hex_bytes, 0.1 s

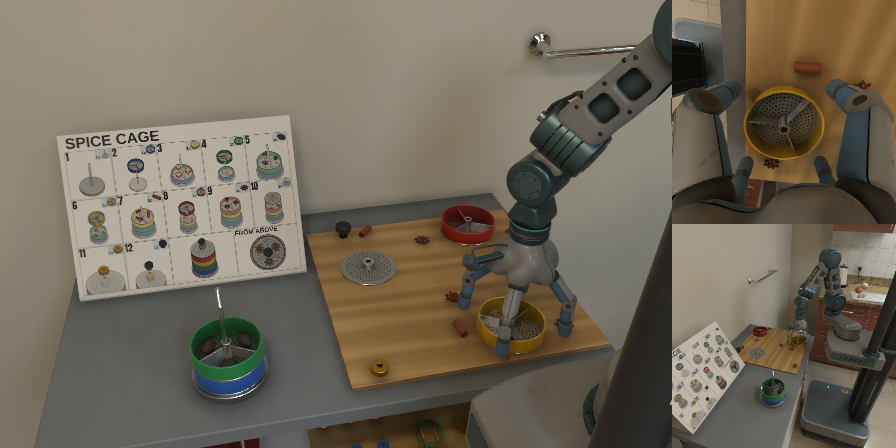R 285 696 756, 1 100 -1, 42 0 91, 142, tips 0 -81 158, 82 0 158, 0 80 158, -81 0 158. Base. Camera 744, -1 56 83, 100 1 0

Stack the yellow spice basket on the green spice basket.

8018018338008008002A380080F7FF800800800800800800800800800800800800
